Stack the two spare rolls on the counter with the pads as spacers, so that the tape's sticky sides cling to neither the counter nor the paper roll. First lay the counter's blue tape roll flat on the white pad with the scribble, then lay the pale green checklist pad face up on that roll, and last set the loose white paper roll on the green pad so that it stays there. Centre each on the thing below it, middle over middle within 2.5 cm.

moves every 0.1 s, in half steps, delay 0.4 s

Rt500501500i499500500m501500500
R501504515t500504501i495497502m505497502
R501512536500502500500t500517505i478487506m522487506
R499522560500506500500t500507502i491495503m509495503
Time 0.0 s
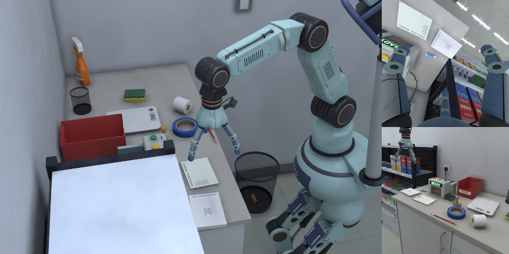C537 R511717523500600500521500402142t500418647i571541647m429541647e583648570

R499530582500510500500t500518504i476486504m524486504
R500534596500510500500t500499499i501500499m499500499
R498534603500512500500t500512500i484491500m516491500
R496536604500512500500t500487495i518510494m482510494
R495536602502514499500t500488496
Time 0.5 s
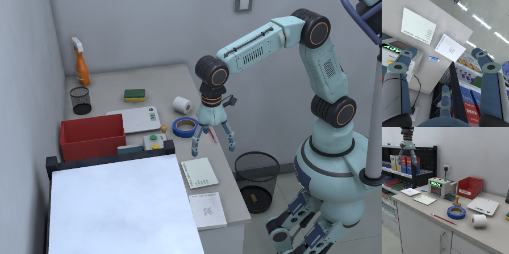C537 R511720532500600500518500402119t500429650i557533651m443533651e585646574

R494538605502514499500
R492536603503514501500t500494499
R490536604503516501500t500499500i503502499m497502499
R489536602502516499500
R487538603502516499500
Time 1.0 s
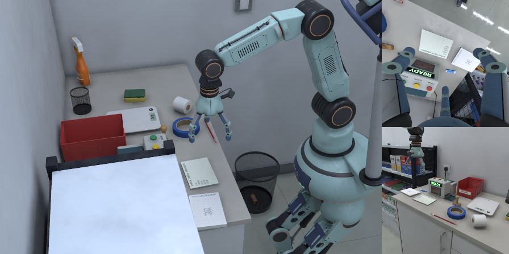C537 R510731563500600499506499400135t500423647i565537647m435537647e589642583

R483538603503516501500
R478540602501516502500
R476538601500514500500
R471538600502514499500
R466538598503514501500
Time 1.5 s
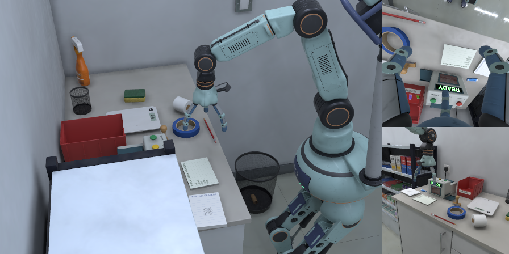C537 R507740588500600500492500400140t500422647i568539646m432539646e587643588

R465542594503514501500
R464546592502512499500
R462554582502512499500
R462564570501510502500
R465562549501508502500
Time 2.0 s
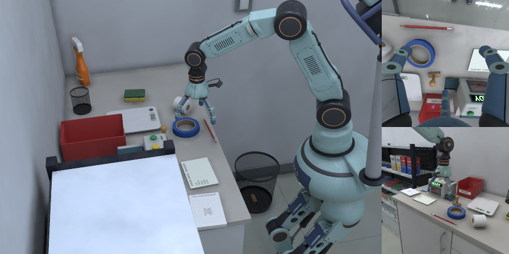C537 R500751615500600499479499402140t500422647i568539646m432539646e576649596

R474554527
R484540508
R490524502
R496512500
hold
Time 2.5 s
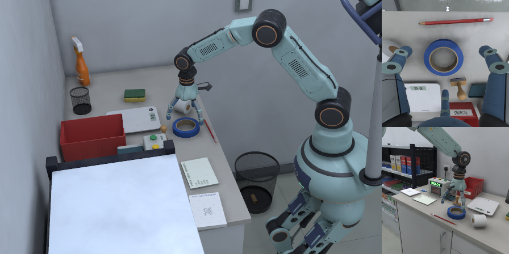C537 R490768634501600499470499405140t500422647i568539646m432539646e559662608

hold
R499502498t500501500i498499500m502499500
R499516496t500512500i489494500m511494500
R500530496i489494500m511494500
R500534496t500510500i490494500m510494500
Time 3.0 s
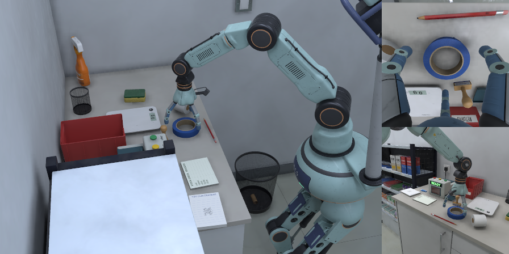C537 R488771635500600500470500405140t500422647i568539646m432539646e557664608

R499532498t500505500i490494500m510494500
R500524500t500504500i495497500m505497500
R500518500t500504499i495497500m505497500
Rt500506499i501501500m501500500
Rt500498500i495497500m505497500
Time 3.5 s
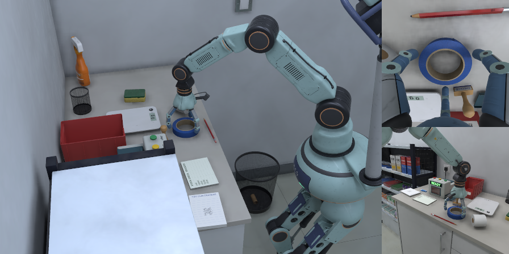C537 R488778634500600500470500405112t500435647i555532647m445532647e555667609

Rt500502501i489494500m511494500
Rt500506502i482489500m516490500
Rt500510501i484492500
Rm515493500
hold
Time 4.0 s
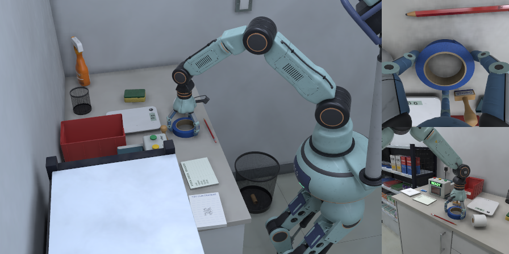C537 R488780634500600500470500405105t500436647i552529646m449529646e554668609

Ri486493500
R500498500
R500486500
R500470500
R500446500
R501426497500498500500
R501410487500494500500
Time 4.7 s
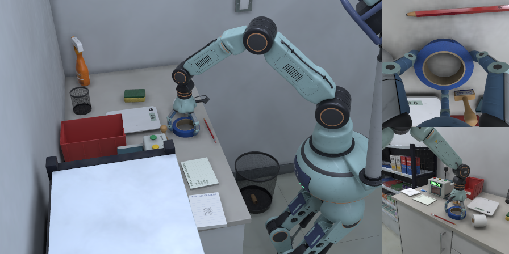C537 R488780634500600500470500405103t500437647i551528647m450528647e554668609

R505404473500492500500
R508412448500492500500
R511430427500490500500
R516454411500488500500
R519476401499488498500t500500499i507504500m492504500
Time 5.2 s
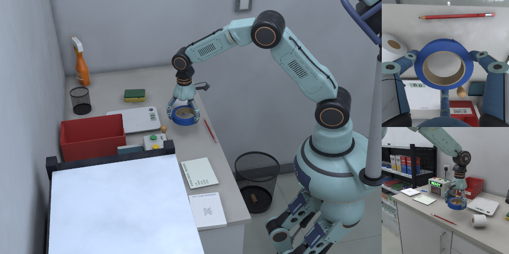C537 R488761632500600500472500404103t500437647i551528647m450528647e560661606

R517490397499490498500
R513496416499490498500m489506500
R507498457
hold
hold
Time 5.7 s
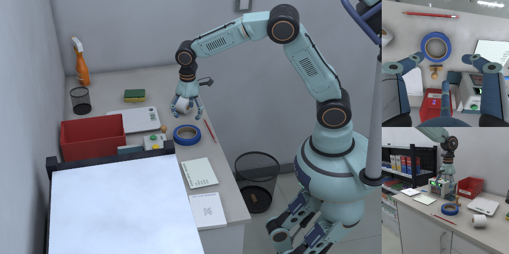C537 R492748610500600500482500402085t500445647i542524647m459524647e570652596

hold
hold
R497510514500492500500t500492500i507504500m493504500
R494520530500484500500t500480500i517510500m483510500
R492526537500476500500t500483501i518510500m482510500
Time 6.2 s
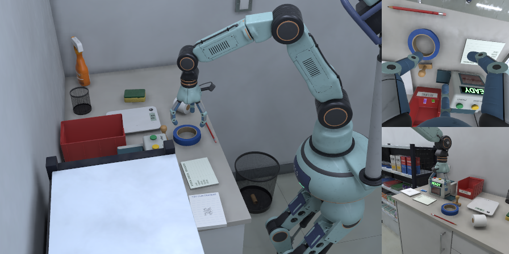C537 R494747602500600500485500401097t500443647i549528647m451528647e572651592

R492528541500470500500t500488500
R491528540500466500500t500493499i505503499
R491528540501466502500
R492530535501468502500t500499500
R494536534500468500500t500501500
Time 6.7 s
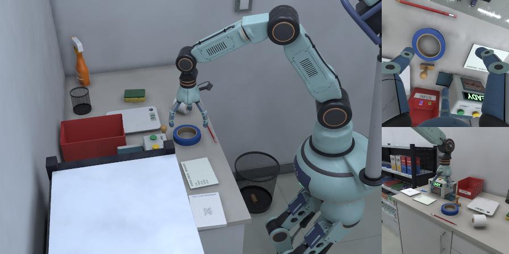C537 R492752608500600500499500400134t500426647i565537647m435537647e570652594

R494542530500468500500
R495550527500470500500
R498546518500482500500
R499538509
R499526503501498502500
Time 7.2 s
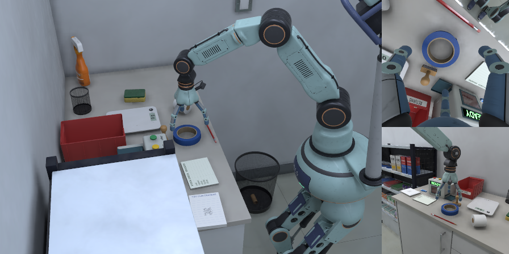C537 R490760618500600500530500405140t500422647i567539646m432539647e564656599

R500516500
R500508500
hold
hold
hold
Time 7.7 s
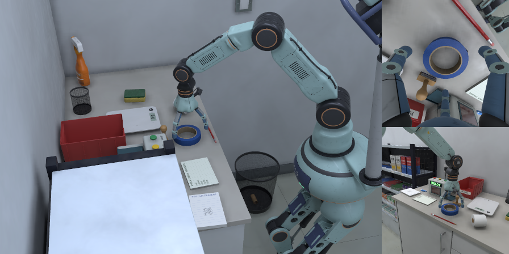C537 R490771621500600500541500409140t500422647i567539646m432539647e560661602

R500514500t500512500i489494500m510494500
R500530500
R499536498t500510500i490494500m510495500
R499532498t500506500i490494500m509495500
R501524497t500504500i496498500m509495500
R502516499t500504500i499500500m503498500
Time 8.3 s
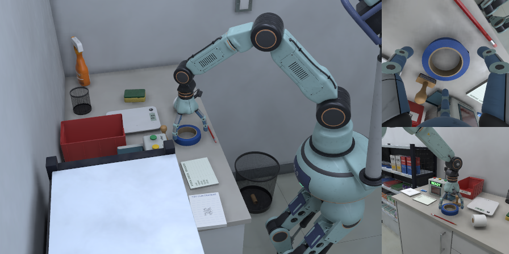C537 R490773621500600500541500409128t500428647i562536647m437536647e559662602

R500508500t500498500i497498500m502499500
R500504500t500503501i488492500m509495500
Rt500510501i479487499m518490500
Rt500513501i478488499m522488499
Rt500514501i479490499
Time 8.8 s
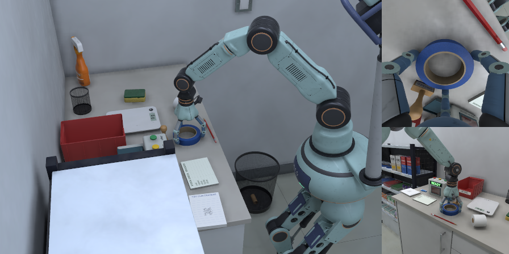C537 R490780621500600500541500409110t500436647i554531647m446531647e556665602

hold
Rm520490499
Rt500513501
R500498500
R501486497
R501472491
R505458473500502500500
R510450452
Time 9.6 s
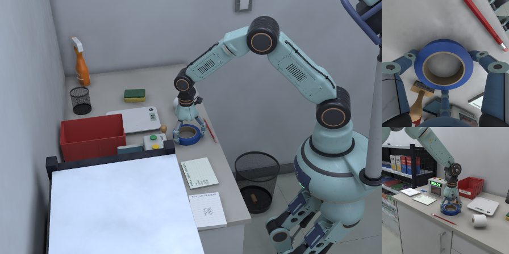C537 R490780621500600500541500409106t500436647i551528647m448529647e556665602

R513456427500502500500
R516470406499504498500
R517482397499506498500m520489500
R519492397500506500500
R519496397500504500500
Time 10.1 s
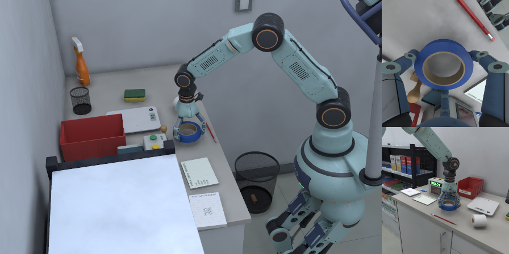C537 R491772615499600500540500408106t500436647i551528647m448529647e560660599

R520496394499504498500
R518498395497506499500
R518498395498506501500
R518496395500506500500
R520496394500506500500
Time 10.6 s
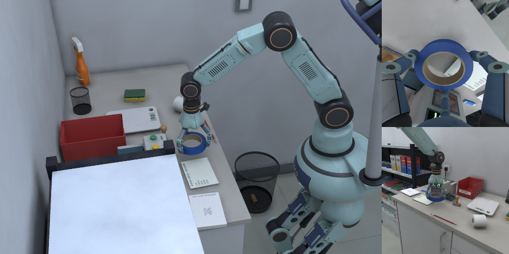C537 R495767588500600501536501407106t500436647i551528647m447529647e566655588

R519498397497506499500
R519498397497506499500
R519498397498506501500
R518498395498506501500
R519502397
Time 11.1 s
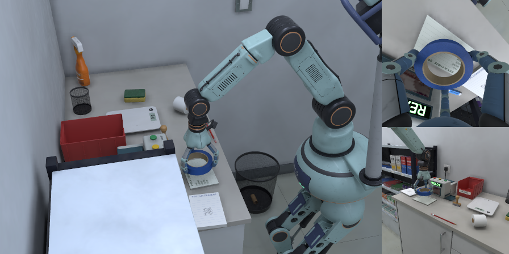C537 R500767559500600501531501405106t500436647i551528647m447529647e569654577

R518508406499504498500
R514516422
R509522443
R505522468498500501500
R504516488m520488499
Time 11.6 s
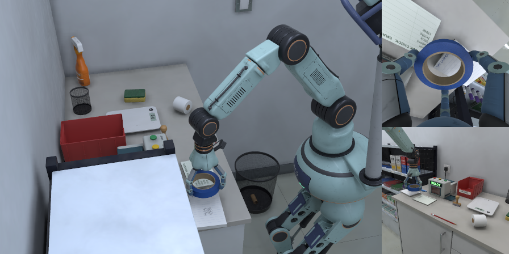C537 R506766531500600500526500403106t500436647i551528647m447529647e569657566

R501508497
hold
R500500500
hold
R500502500
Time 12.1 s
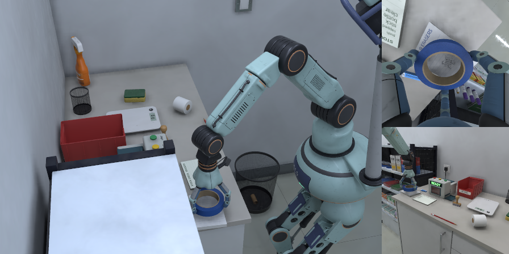C537 R508771518500600500524500403106t500436647i551528647m447529647e567661559

R501514502
R501526502
R500526500
R500518500
hold
hold
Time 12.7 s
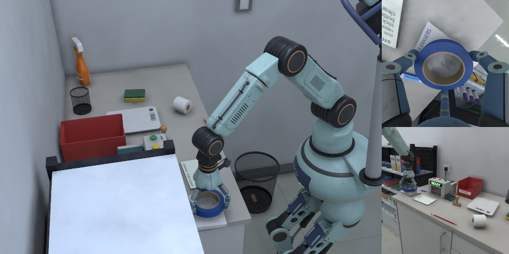C537 R508773518500600500524500403106t500436647i551528647m447529647e566662559

hold
Rt500510501i485492500m515492500
Rt500503500i495497500m505497500
Rt500499500i501501500m499501500
R500502500t500497500i503502500m497501500
Rt500495500i504503500m496502500
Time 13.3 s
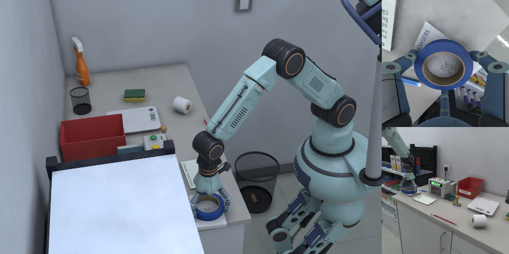C537 R508777518500600500524500403107t500435647i551529647m446529647e565663558

Rt500488500i516510500m486509500
Rt500489499i514508500m489508500
Rt500493499i510506499
hold
Rt500501500i500501500
R500498500
R500484504
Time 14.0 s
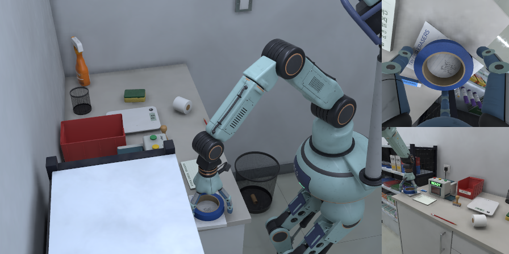C537 R508777518500600500524500403137t500423647i566538647m434537647e565663558

R499464513
R495456538
R490458566
R485470587
R484484600500498500500
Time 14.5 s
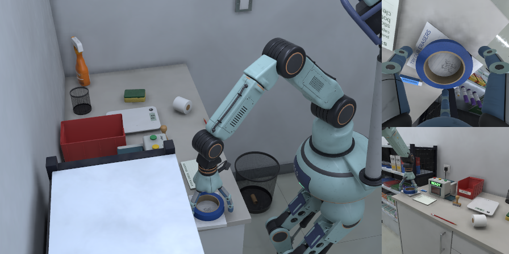C537 R508774518500600500524500403138t500423647i567539647m433538647e565663559

R485496602
R485502602502498499500
R483506603
R485512602
R487520586
